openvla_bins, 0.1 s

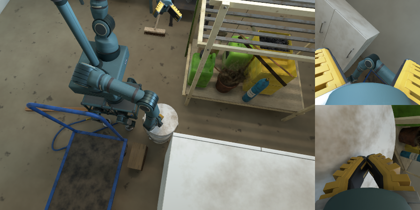R 25 104 1398, 43 -18 88, 49 -77 -40, 0. L 52 -415 830, 23 94 -24, -87 8 -49, 87. Camera 1922, 0 -37 -93

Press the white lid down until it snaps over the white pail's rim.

128 128 128 128 128 128 1 128 128 128 128 128 128 254
